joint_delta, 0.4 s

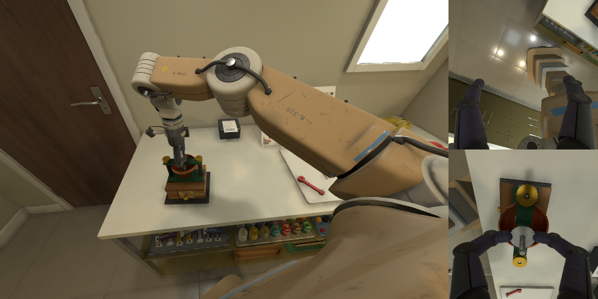R joints 105 -3 -120 40 -80 33 163, 508 -164 176, 0 0 -100, 86 -51 0, 29, tips 0 -24 130, 0 22 131. L joints 169 22 -141 99 -79 65 -131, 317 299 438, 0 0 -100, 0 -100 0, 126, tips 0 75 146, 0 -74 147. Torso joints 514. Base. Head -36 42. Camera 88 -48 590, 60 -44 -67, -58 -81 0

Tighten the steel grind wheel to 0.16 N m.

R509502495516506501462487t500499500i500501500 L500501500501500500500500 B500500500
